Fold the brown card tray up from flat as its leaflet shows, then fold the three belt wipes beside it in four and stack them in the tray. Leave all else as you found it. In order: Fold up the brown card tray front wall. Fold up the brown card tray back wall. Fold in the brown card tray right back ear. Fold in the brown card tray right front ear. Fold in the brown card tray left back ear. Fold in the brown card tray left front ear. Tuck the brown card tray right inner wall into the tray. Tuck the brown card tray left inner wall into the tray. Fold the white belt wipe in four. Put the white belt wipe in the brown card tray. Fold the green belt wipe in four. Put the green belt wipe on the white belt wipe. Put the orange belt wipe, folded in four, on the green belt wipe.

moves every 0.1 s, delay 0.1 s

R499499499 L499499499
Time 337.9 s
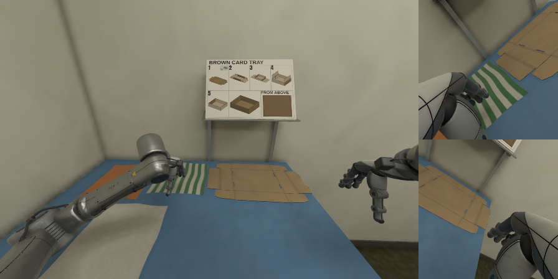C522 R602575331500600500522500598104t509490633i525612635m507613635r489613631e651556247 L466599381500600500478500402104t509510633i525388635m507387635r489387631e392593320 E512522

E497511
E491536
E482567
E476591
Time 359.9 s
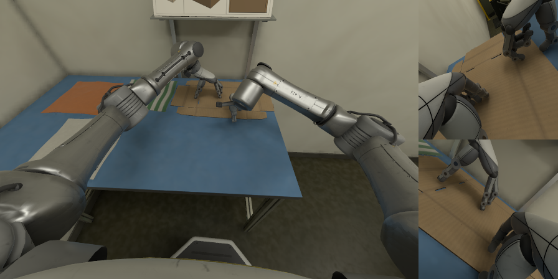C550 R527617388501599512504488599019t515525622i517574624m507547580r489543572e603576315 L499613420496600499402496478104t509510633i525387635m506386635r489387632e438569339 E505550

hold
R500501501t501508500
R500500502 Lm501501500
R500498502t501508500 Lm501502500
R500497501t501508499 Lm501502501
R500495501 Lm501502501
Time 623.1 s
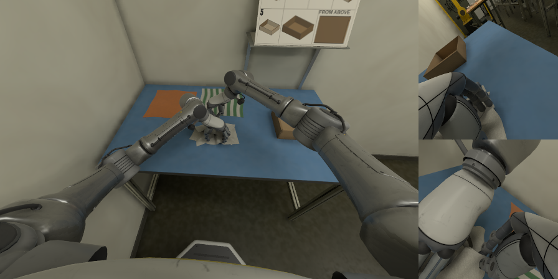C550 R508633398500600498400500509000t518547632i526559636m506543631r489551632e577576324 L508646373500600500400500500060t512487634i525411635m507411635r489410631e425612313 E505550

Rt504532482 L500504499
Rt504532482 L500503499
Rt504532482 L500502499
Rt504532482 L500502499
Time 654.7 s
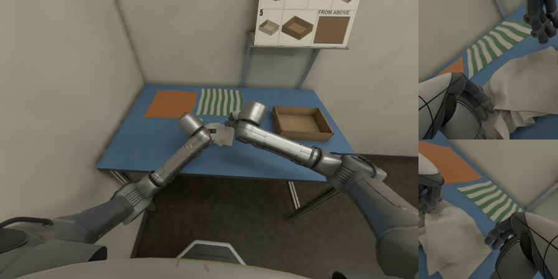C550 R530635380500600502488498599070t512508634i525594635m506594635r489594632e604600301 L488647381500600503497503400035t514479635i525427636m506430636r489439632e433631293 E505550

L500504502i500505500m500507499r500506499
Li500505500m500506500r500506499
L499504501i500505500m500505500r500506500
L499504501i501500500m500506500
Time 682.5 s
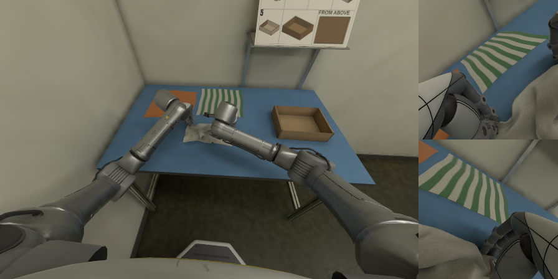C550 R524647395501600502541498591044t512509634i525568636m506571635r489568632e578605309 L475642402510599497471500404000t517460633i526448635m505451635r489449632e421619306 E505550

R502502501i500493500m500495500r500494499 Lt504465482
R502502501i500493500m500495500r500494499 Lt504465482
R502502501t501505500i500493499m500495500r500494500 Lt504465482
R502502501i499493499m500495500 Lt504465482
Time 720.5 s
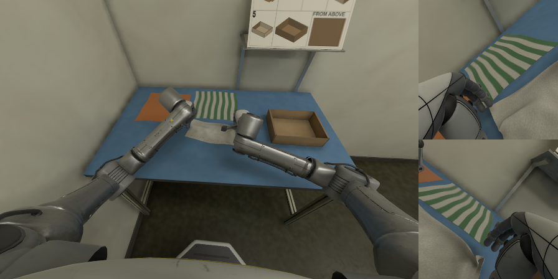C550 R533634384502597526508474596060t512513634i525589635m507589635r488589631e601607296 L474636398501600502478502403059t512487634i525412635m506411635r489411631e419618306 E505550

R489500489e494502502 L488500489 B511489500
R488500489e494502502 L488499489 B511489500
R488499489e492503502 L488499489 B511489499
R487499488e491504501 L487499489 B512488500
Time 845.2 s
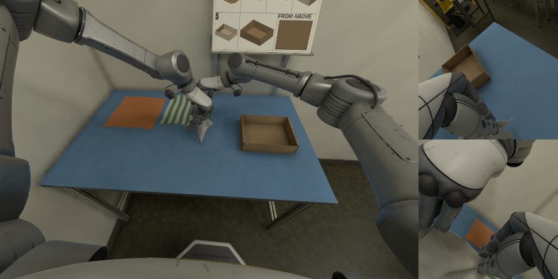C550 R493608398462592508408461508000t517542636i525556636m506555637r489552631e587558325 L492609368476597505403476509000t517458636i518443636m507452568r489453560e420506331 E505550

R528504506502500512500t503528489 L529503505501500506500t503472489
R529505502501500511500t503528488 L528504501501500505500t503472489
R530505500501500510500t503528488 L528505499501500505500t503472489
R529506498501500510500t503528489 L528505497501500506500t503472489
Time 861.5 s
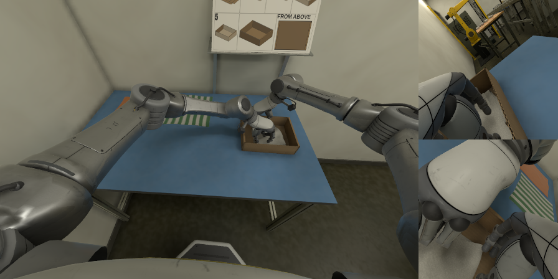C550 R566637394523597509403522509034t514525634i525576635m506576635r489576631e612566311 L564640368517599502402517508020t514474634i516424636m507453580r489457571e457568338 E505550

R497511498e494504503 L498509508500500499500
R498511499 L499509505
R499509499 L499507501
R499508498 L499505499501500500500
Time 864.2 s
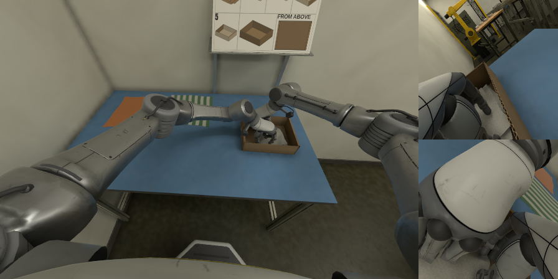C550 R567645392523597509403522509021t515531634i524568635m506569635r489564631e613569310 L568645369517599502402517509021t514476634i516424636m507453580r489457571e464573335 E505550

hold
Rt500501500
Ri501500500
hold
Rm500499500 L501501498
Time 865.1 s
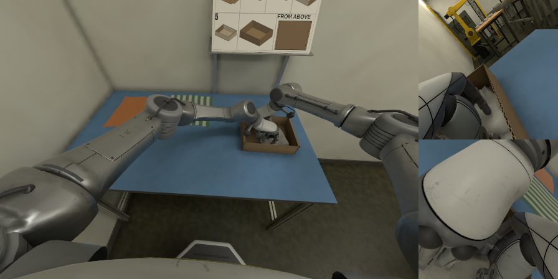C550 R568645392523597509403522509019t516532634i525567635m506568636r489562631e613569310 L571645368517599502402517509019t515473634i516424636m507453580r489457571e466573334 E505550

L505500497
R501499499 L505500497
Ri500501500 L504500497
R500500499 L503500498
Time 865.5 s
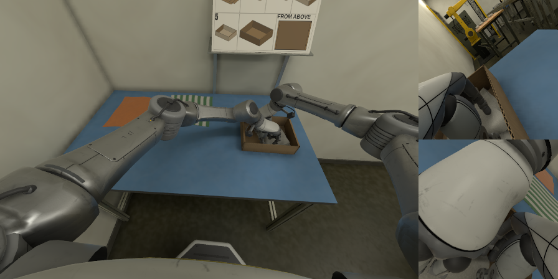C550 R568645392523597509403522509019t516532634i525567635m506567636r489562631e613569310 L573645368517599502402517509019t515474634i516424636m507453580r489457571e468573334 E505550

L501500498t500499500
hold
Lt500499499
hold
R499496499 L499498498
R499491499 L499494498
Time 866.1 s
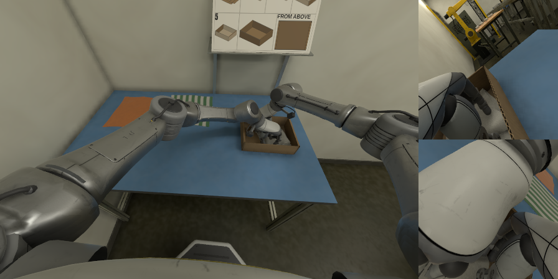C550 R568645392523597509403522509019t516532634i525567635m506567635r489562631e614569310 L573645368517598502402517509019t515474634i516424636m507453580r489457571e468573333 E505550

R502487499 L502491498t500500501
R505486498 L505490497t500501501
R509490496t500499500i500503500m500503500r500509500 L509493496
R512496495t499495500i500506500m500507500 L511496497
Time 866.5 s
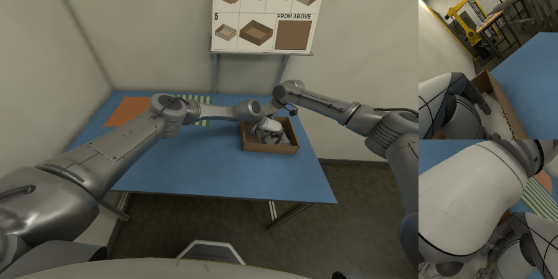C550 R570640391523597509403522509019t516532634i525568635m506567635r489562631e616566308 L575642367517598502402517509019t515474634i516424636m507453580r489457571e470571333 E505550

R510502496t499494500i500507500m500508500r500509500 L510501497
R506507497r500507500 L506504498
R502509498 L502506498
R500509498 L499506499
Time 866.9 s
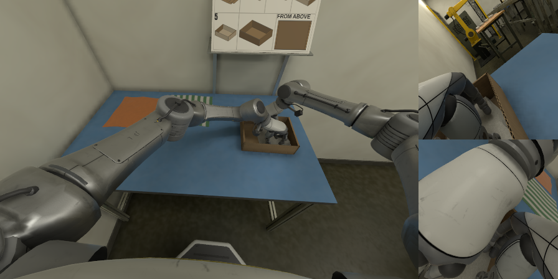C550 R574642390523597509403522509033t515526634i525575635m506576635r489574631e617568307 L579644367517598502402517509020t514474634i516424636m507453580r489457571e474573331 E505550

R499506499 L498504499
R499503499 L499502498
R498501500 L497502499t500501500
R496501501 L494502500
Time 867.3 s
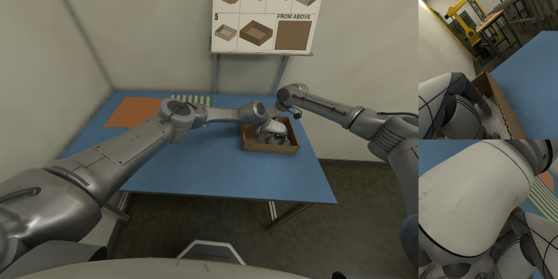C550 R574645391523597509403522509033t515526634i525575635m506576635r489576631e617569308 L579645367517598502402517509019t515473634i516424636m507453580r489457571e474574331 E505550

R495500502i500501501 L492502501t500502500
R494500502i500502501 L491501501t499504500
R494500502 L491501501t499506501
R495500502i500504501 L491501501t499507501
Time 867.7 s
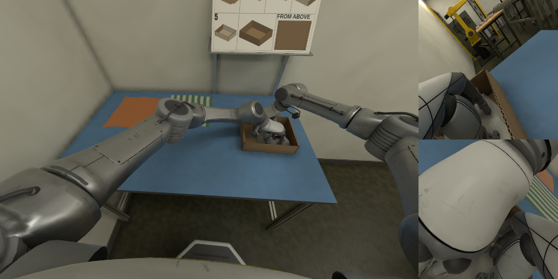C550 R572645392523597509403522509032t515526634i525573635m506576635r489576631e615569309 L577645368517598502402517509016t515470633i516424636m507453580r489457571e471574332 E505550

R495500502 L491500501t499508501
R495500502i500505501 L491501502
R496500501 L493501501t499508502
Ri500505501 Lt499508502
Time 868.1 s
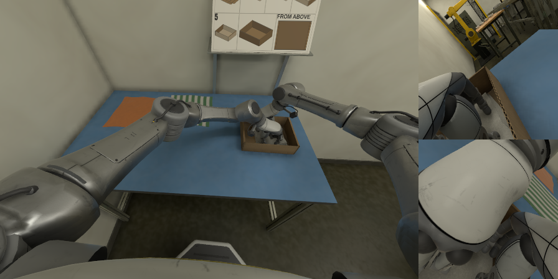C550 R570645393523597509403522509033t515526634i525574635m506576635r489576631e613569310 L574645369517598502402517509017t515472633i516424636m507453580r489457571e469574333 E505550

Ri500506501 L498501499
R499500499 Lt499509501
hold
hold
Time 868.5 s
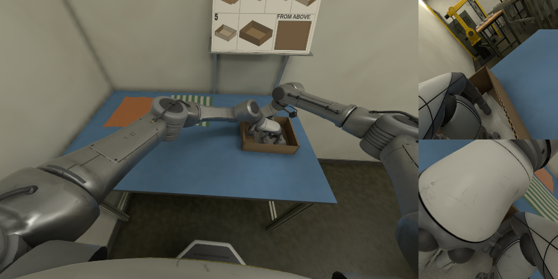C550 R570645393523597509403522509033t515526634i524575635m506576635r489576631e613569310 L574645369517598502402517509019t515473634i516424636m507453580r489457571e469574333 E505550

Lt499509501
Ri501505501
hold
Ri501506501
hold
Lt499509501
hold
hold
hold
Ri501505500
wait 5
R497500500i500504501 L495501500
R495500501 L492501501
R494500502i500503501 L491501501
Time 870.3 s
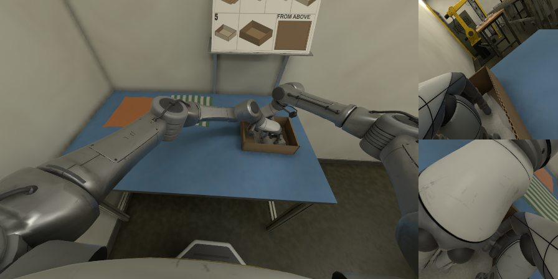C550 R570645393523597509403522509034t515526634i525577635m506576635r489576631e612570310 L573645369517598502402517509021t514475634i516424636m507453580r489457571e468573334 E505550

R494500502 L491501502
R495500502 L491501502
R495500502 L491501501
R495500502 L491502501t499506501
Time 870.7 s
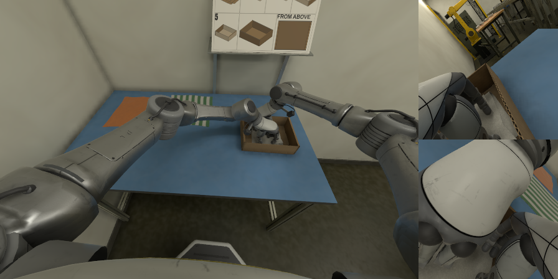C550 R568645394523597509403522509034t515526634i525576635m506576635r489576631e611570312 L570645370517598503402517509022t514476634i516424636m507453580r489457571e465573335 E505550

R495500502 L491501501
R496498501e494497505 L494499501t499506501
R498495499 L497496500
R499489498i501502501 L498490499t499504501
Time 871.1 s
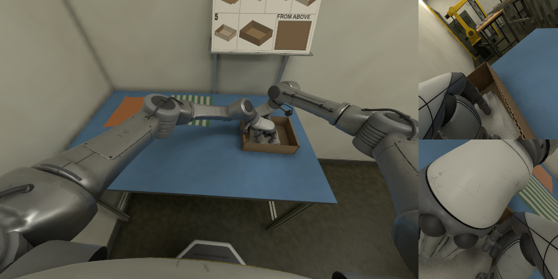C550 R567644395523597509403522509035t515526634i525578636m506576635r489576631e610568312 L568644371517598502402517509023t514478635i516424636m507453580r489457571e463572335 E505550

R499483498i500499500 L499483498t500501500
R499475498i500497499 L499476498t501496499
R499473497 L498474498t501494499
R498482497i500498500 L499482499
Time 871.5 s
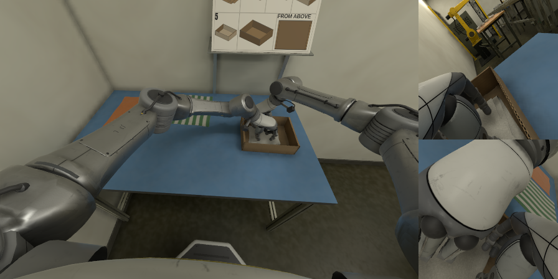C550 R567636395523597509403522509034t515526634i525577635m506576635r489576631e613564311 L568637370517598503402517509023t514478635i516424636m507453580r489457571e461565337 E505550

L499493499
hold
hold
R496499499 L494501499500500501500t500501500i500499500
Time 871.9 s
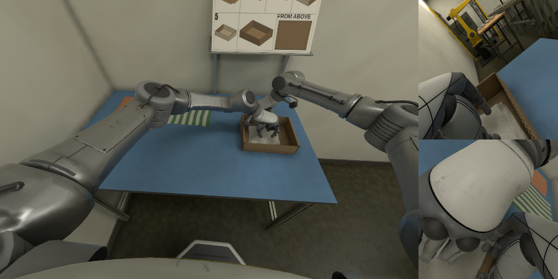C550 R566634394523597509403522509034t515526634i525576636m506576635r489576631e613563311 L568634370517598502402517509020t514475634i516424636m507453580r489457571e461564337 E505550

R492501499 L490504498500500502500t499504500i500496500
R489504500501500500500 L486507498500500502500t499507500i500493500
R489508500 L484509499500500503500t499509500i500490500
R492511499501499500500 L486512499t499508499i500492499
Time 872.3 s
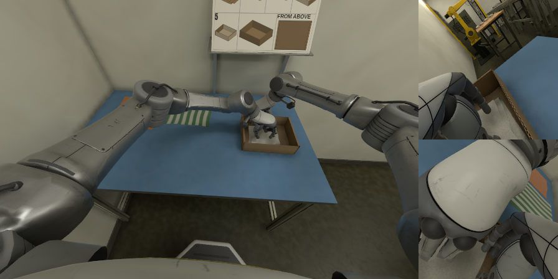C550 R564635395523597510403522509034t515526634i525575636m506576635r489576631e611565312 L563637370515599502401514509028t514480635i516418636m507453580r489457571e458564338 E505550

R496513499 L491515499500500502500
R498511499 L495514498i500498500
R499507499 L498510498t500501500
R499506498 L498507499
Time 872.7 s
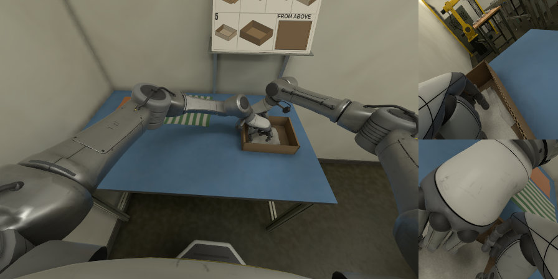C550 R562641395523597510403522508034t515526634i525575636m506576635r489576631e610568312 L560643370512599502401512509038t513486634i516412635m507453580r489457571e457567337 E505550

R499508498 L499505499
R499508499 L499504499
R499505499 L499502499
R499503499 L499501499
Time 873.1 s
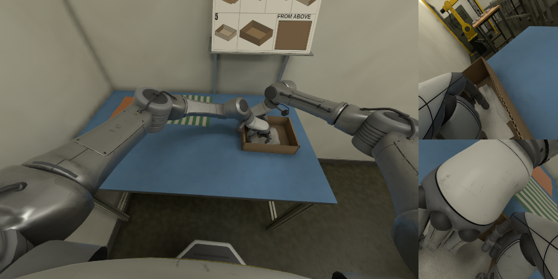C550 R562644395523597510403522508033t514526634i525575636m506575635r489576631e609570312 L560645370512599502401512509038t513487634i516412636m507453580r489457571e458569337 E505550

R499502499
hold
hold
R501500498i500501500 L501500498t500501501
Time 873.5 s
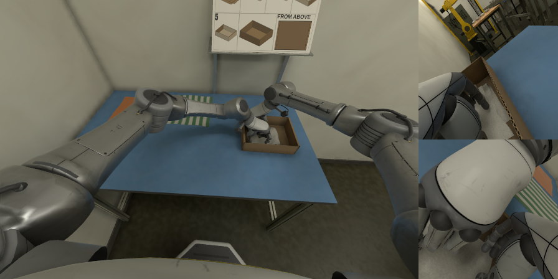C550 R562645395522597510403522508033t515526634i525575636m506575635r489576631e609570313 L560646371512599502401512509038t513487634i516412636m507453580r489457571e458569337 E505550

Ri500502500 L503500496
R502500497m501501500 L505500496
R502500497 L505501495t500499500
R503500497i500501500 L505501495
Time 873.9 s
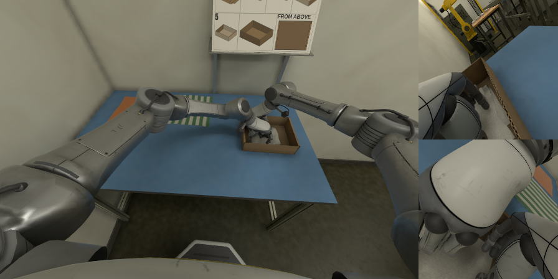C550 R563645394522597511403522508034t514526634i525576635m507576635r489576631e610570312 L562645370511599502401511509042t512490634i516412636m507453580r489457571e460569337 E505550

R502500497500500499500 L505501495t501496500
R502500497m499500500e499497501 L506501496
R502500497 L506501496t501495500
R502500497 L505501495t501494500
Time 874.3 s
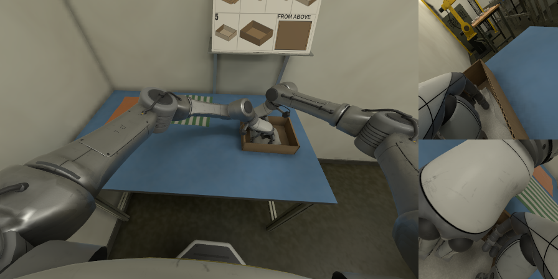C550 R564645394523597511403522508034t514526634i525576635m506576635r489576631e611569312 L565645369511599502401511509042t512490634i516412636m507453580r489457571e462569336 E505550

R502500497 L505501495t501494499
R502500497 L505501495t501494499
R502500497i500499500 L505500495
R502500497 L505500496
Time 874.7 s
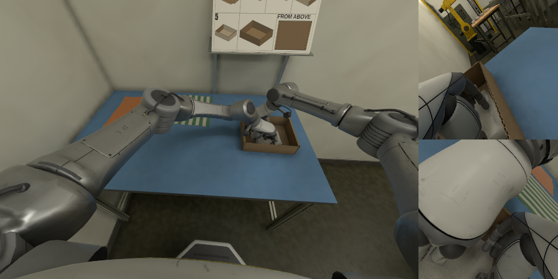C550 R565645393523597511403522508034t514526634i525576635m506576635r489576631e612569311 L567646367511599502401511509036t513485633i516412636m507453580r489457571e464569336 E505550

R501500497 L505500496t500499500
Ri501500500
R500500498 Lt500500501
hold
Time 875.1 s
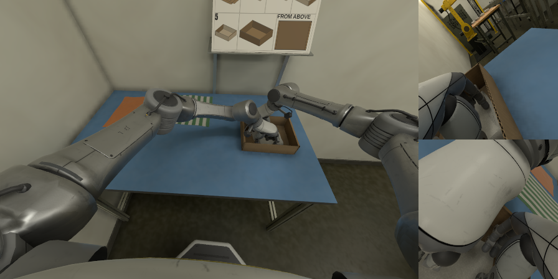C550 R565645392523597510403522508034t514526634i525575635m506576635r489576631e613569311 L568646366512599502401511509037t513485634i516412636m507453580r489457571e465569336 E505550

Lt500500501
R499500499i500501501
Lt500501500
R499497499 L499498498
R499494499 L499495499
R499488500 L499488500t500501500
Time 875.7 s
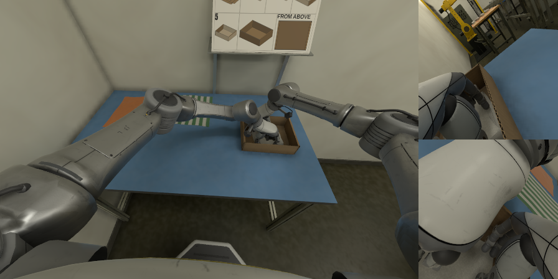C550 R565644392523597510403522508034t514526634i525576636m506576635r489576631e613568310 L568645366512599502401512509037t513486634i516412636m507453580r489457571e465568336 E505550

R500481501 L499480501t500501500
R503473503 L501473503
R507469506 L503469506
R509470508 L504471505
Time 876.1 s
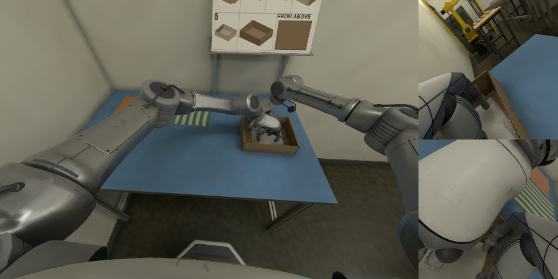C550 R567634394523597511403522508034t514526634i525576636m506576635r489576631e614563311 L569635368512599502401512509038t512486634i516412636m507453580r489457571e465561337 E505550

R508476507 L504476504
R504485504 L502485502
hold
hold
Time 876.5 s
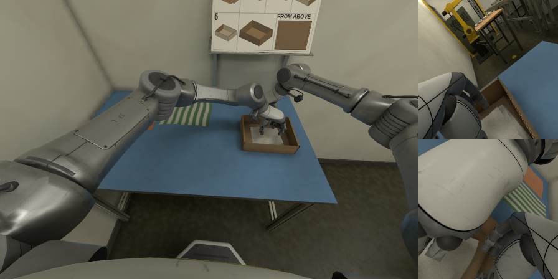C550 R569627396523597510403522508034t514526634i525576636m506576635r489576631e614560312 L571628369512599502401512509038t512486634i516412636m507453580r489457571e465557338 E505550

hold
R500492498499502503500t499497500i500503499m500503500r500504500 L492491498499498500500t500502500
R500486499497504505500t499493500i500506499m500506500r500507500 L484483498498495500500t500497500i500505500m500500499
R497483500496506507500t498490500i500509500m500509500r500510500 L473480499498492500500t500501500i500501500m499500500
R493483502496508509500i500508500m500508500e495497504 L463483500498489500500t500498500i500503500m499500500
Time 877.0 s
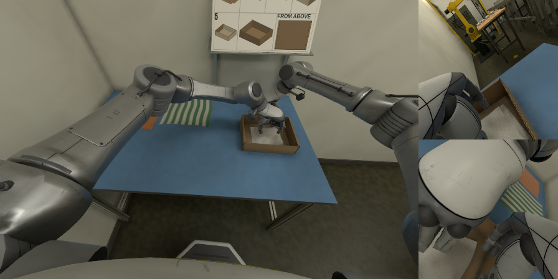C550 R569624396518598507402518511043t514521634i525580635m506580635r489581631e614559311 L566624369512599501401512503036t513486634i516414636m507453580r489457571e457550340 E505550

R492486503497511508500e498497501 L457487502499486500500t500501500i500498500m500500501
R491488503499513507500e501498500 L455491503499485501500t500499500
R491491503500513506500 L455494502499485501500t500500499
R490493504500513506500 L456494502500485501500t500500499
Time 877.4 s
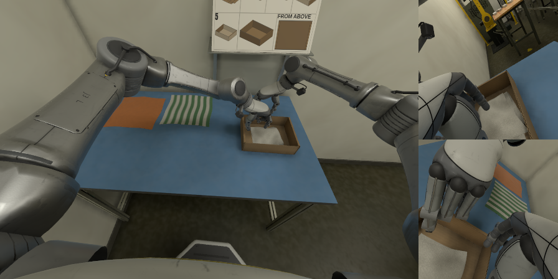C550 R566619398507600501404507527055t513515634i525587635m506587635r489587631e616558310 L549619371511599502402512482037t513486634i516413636m507453581r489457571e442535341 E505550

R487495504500514506500 L456495502500485501500t500501500
R485496504500514505500 L455495503499485501500t500500501
R484498503501514503500 L456496505499485501500
R482500503501515501500 L457497507500485501500
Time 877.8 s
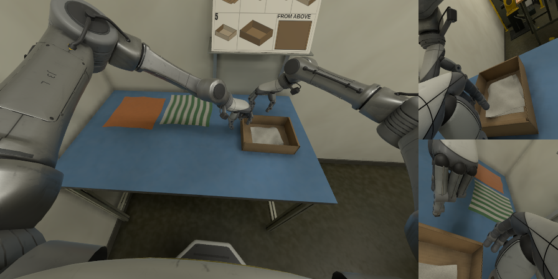C550 R560617400500600500411500547055t513515634i525587635m506587635r489587631e617558310 L530617373510599504409511460037t513486634i516412636m507453581r489457571e433519338 E505550

R481501502501515501500 L458499510500485501500
R480501503502515501500 L459500514499485501500e486487494
R480502503502515500500 L460502517499484501500e484495496
R479502502501515500500 L460504519500484501500e486498497
